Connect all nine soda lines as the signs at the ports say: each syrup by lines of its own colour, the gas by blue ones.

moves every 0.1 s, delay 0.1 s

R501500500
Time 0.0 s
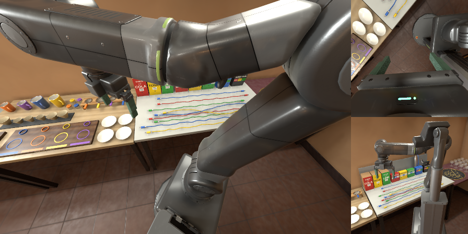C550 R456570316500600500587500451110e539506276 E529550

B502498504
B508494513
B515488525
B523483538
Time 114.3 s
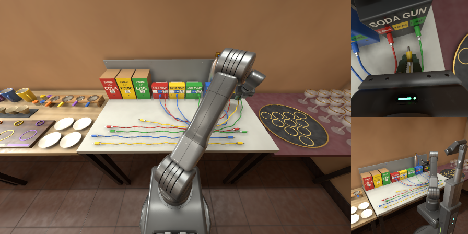C546 R618634426505591542599500487014e550542346 E500546

R499509515501493499500
R498508513500496500500
R498505508500498500500
R499501503
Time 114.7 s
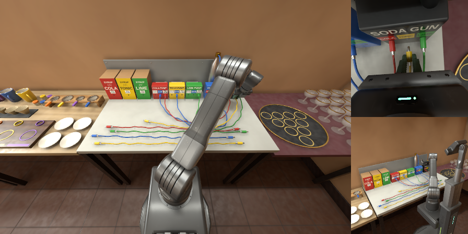C546 R618639433500590543600500499014e553549351 E500546

hold
hold
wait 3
R499499498
hold
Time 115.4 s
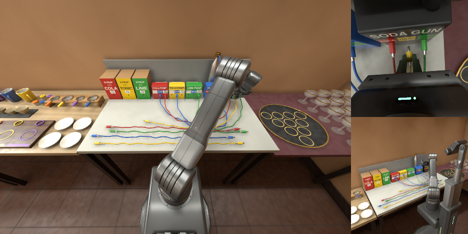C546 R618639434500590543600500499014e553549352 E500546

hold
R500498499
hold
R499499500
R498499503499499500500
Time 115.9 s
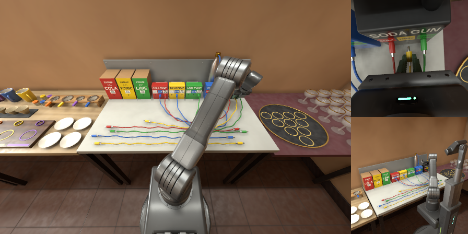C546 R618639434500590543600500499014e553549352 E500546

R498498507498498500500
R498498509
R499499510
R499500510501500500500
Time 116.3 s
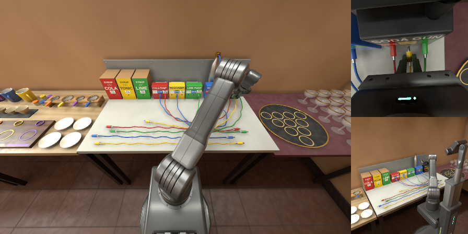C546 R618639437500591541600500501014e553552354 E500546

R499500511502500500500
R499500513
R499501513503500499500
R500501516504501499500
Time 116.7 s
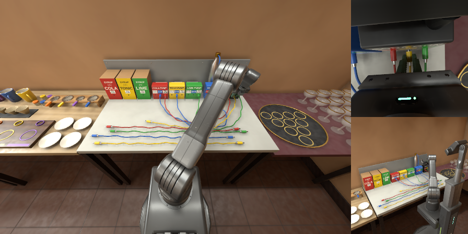C546 R618639440499591541600501501014e554554357 E500546

R500502518504501500500
R500502517
R500501513
R500499505501501498500
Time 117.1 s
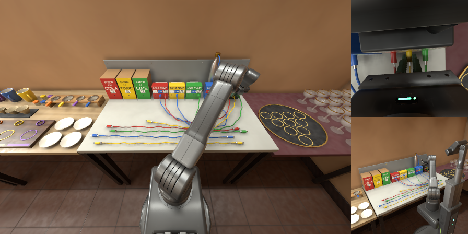C546 R618639443498591542600502501014e555556358 E500546

R500497498499500498500
R499497497
hold
R498497498
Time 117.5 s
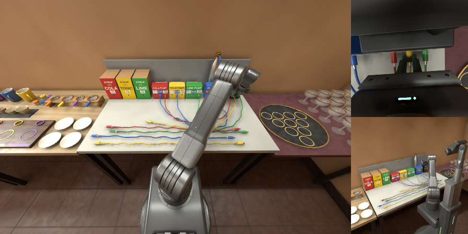C546 R618639440499592540600500501014e554555356 E500546

hold
R499497498500500500513
hold
hold
hold
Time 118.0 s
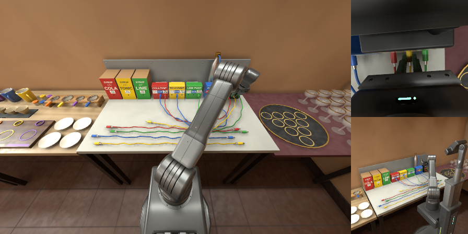C546 R618639440500592540600500501024e554554356 E500546

R499497497
R497484488500498500500
R493469477500495500500
R478469473500492500500
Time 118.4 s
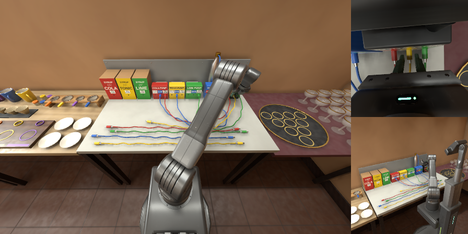C546 R617637438499592540600500502027e553552354 E500546

R462479474500489500500
R452489478500488500500
R449494480500488500500
R448496481500488501500
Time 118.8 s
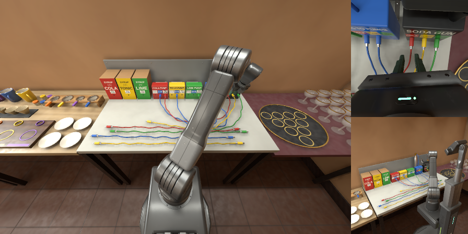C546 R604627428493591540599500517027e545537345 E500546

R448496480500488501500
R448496480500488500500
R448496481500488500500
R448497481500488500500
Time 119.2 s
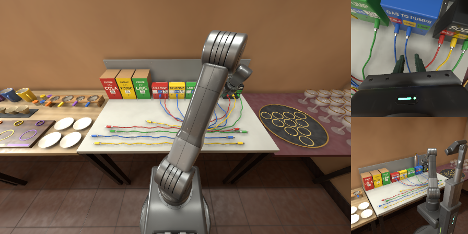C546 R581626420486591539594500534027e534527337 E500546

R448498481500488501500
R447498480500488501500
R448498480500488500500
R448499481500488500500
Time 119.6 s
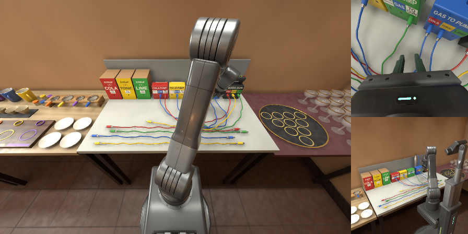C546 R559625412479591536586500550027e523520329 E500546

R448501481500488501500
R448502481500488501500
R448502481500488500500
R448502480500488500500
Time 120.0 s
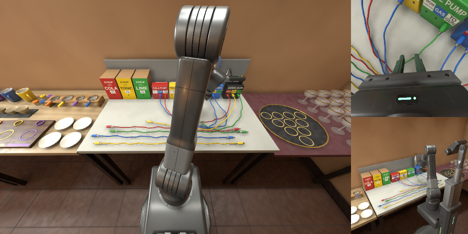C546 R536626404473591532576500565027e514515322 E500546

R449503480500488501500
R449504481500488501500
R449505481500488500500
R449506481500488500500
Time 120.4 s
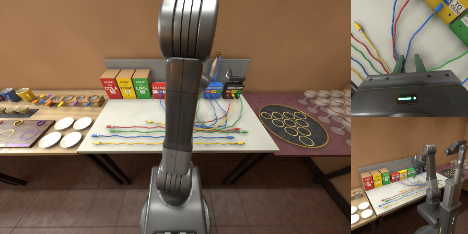C546 R514627396467591527563500578027e507512316 E500546

R450506481500489501500
R450506481500489501500
R449506481500488500500
R449507481500488500500
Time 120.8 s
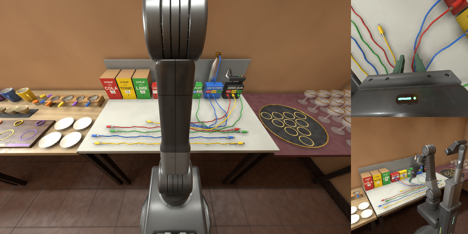C546 R492630388463591521549500587027e501510311 E500546

R451507481500488501500
R455505483500489501500
R461505485500491501500
R477503491500495501500
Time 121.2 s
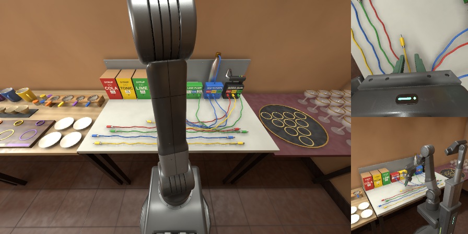C546 R471633381461591514533500595027e495510310 E500546

hold
hold
hold
hold
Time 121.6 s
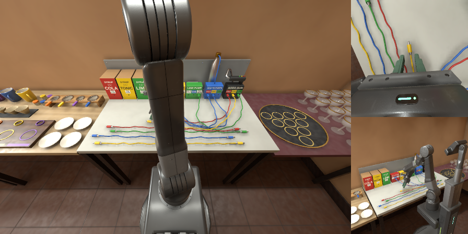C546 R465634378459591512529500596027e493510310 E500546

hold
hold
R501500501
hold
hold
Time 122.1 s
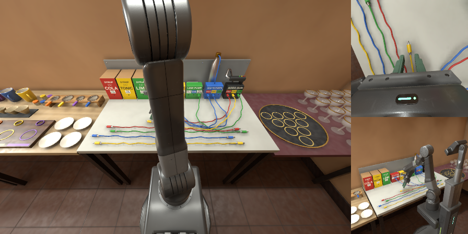C546 R465634379459590512529500596027e494510310 E500546

hold
R494512502500497499500
R489524504500494499500
R488526504500494500500
R491521503500496500500
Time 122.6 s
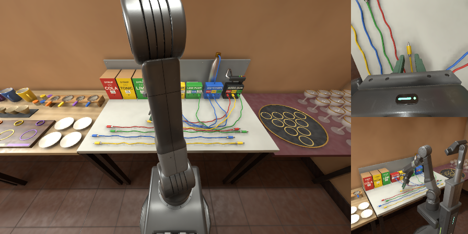C546 R463639380460591510524500597027e491512316 E500546

R492518501500498500500
R492517501
R495510500
hold
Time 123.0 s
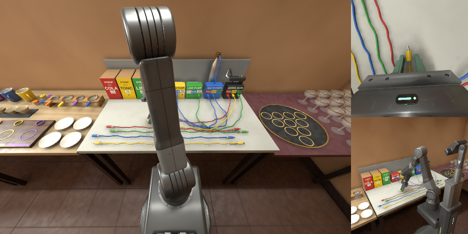C546 R459648381459591508520500598027e487516325 E500546

hold
hold
R500500499500500500473
hold
hold
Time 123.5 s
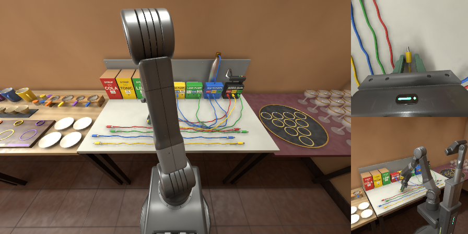C546 R458649381459591509520500598027e486516325 E500546

hold
hold
hold
R502491499500503500500
R504474499500508500500
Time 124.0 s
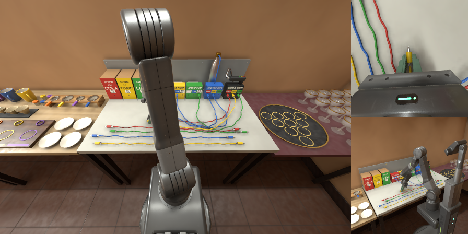C546 R458648381459591509521500598014e487516325 E500546

R510463503500513500500
R517464509500517500500
R524474517500519500500
R529484523500519499500
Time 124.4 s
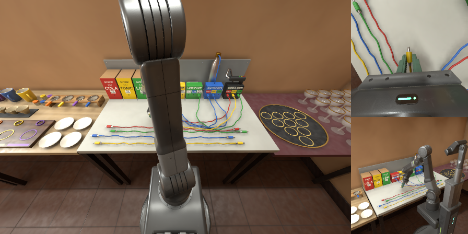C546 R464634384462591517541500591014e491511313 E500546

R533491527499519499500
R533494528499519499500
R533496528500519499500
R533497528500520499500
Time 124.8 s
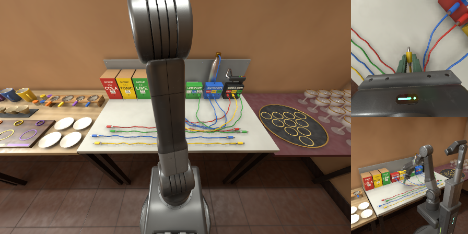C546 R477630395469592526565501576014e495511313 E500546

R534498527500520499500
R534499527500519499500
R533501527500519500500
R533503527500519500500
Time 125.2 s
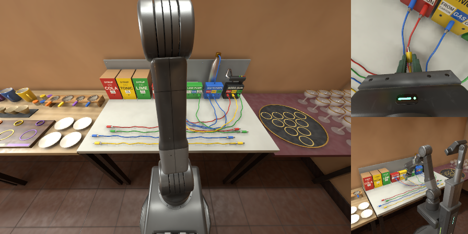C546 R492630407478592533585501553014e497513319 E500546

R533504527500519499500
R533505527500519499500
R532506526500519499500
R530507525500518499500
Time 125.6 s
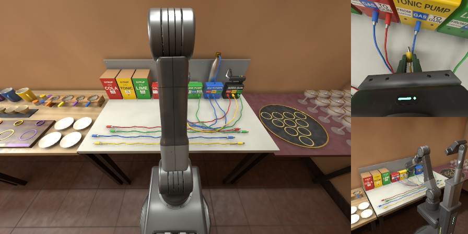C546 R507632419489592537596501527014e499516328 E500546

R523508524500516499500
R515509521500513499500
R508510518500510499500
R503510516501506500500
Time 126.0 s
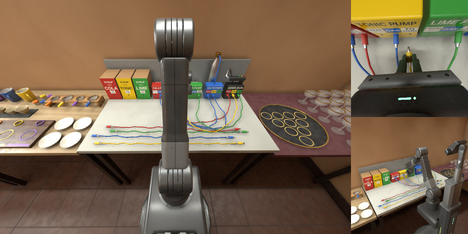C546 R516636429498593538600500505014e501521337 E500546

R500508512501503500500
R499503506
hold
R500499499500500500500
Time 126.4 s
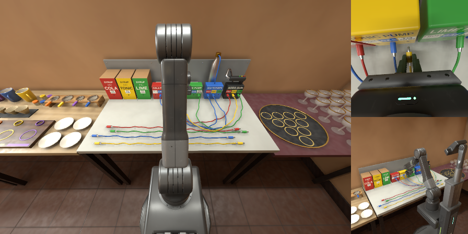C546 R516639434500592538600500501014e500524343 E500546

hold
hold
R500499504499501500500
R499499508
R499500511499501500500
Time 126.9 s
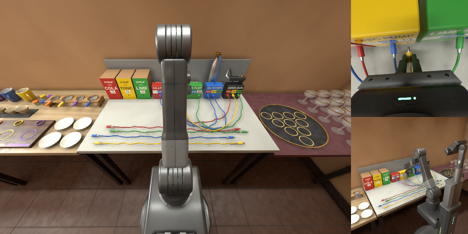C546 R516639435500593538600500500014e500525344 E500546

R500500510
R500500510501500500500
R500500511502500500500
R500501512502500500500
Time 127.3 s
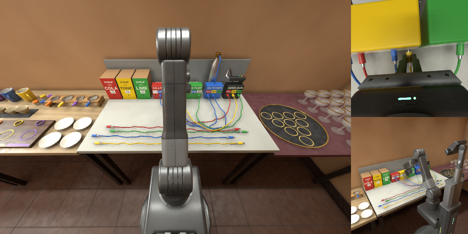C546 R516640440500593537600500499014e500527347 E500546

R500501512503500500500
R500502513
R500502515503500500500
R500503515504500500500
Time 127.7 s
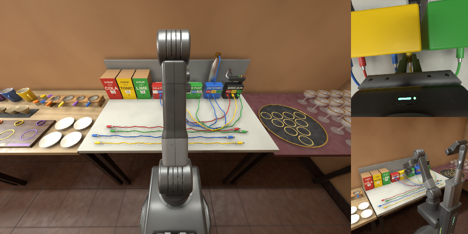C546 R516639443500593537600500499014e500528350 E500546

R500502514504500500500
R500500506502500500500
R500499498500500500500
R500498497500500500500
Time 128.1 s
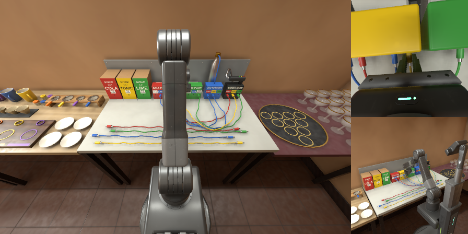C546 R516639442500593537600500499014e500528349 E500546

hold
hold
R500498498500500500513
hold
hold
